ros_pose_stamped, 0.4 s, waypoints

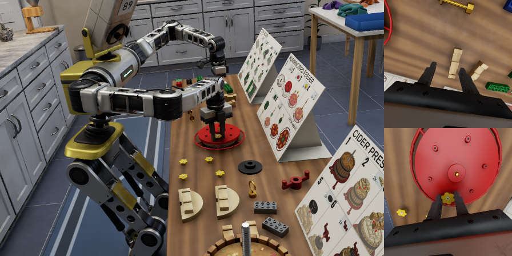R 433 5 831, 0 -1 -100, 80 60 0, 28. L 388 345 887, 0 0 -100, -37 93 0, 55. Base. Camera 688 -1250 1506, -24 86 -44, 97 22 -10
right_pose: {position: {x: 0.4331, y: 0.0047, z: 0.8308}, orientation: {x: 0.450, y: 0.893, z: -0.004, w: 0.002}}
right_gripper: {position: 0.0283}
left_pose: {position: {x: 0.3882, y: 0.3453, z: 0.8866}, orientation: {x: -0.187, y: 0.982, z: -0.001, w: 0.002}}
left_gripper: {position: 0.0552}
base: {forward: 0.0000, left: 0.0000, turn_left: 0.000}

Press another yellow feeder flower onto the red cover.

right_pose: {position: {x: 0.4323, y: 0.0045, z: 0.8338}, orientation: {x: 0.450, y: 0.893, z: -0.001, w: 0.000}}
right_gripper: {position: 0.0405}
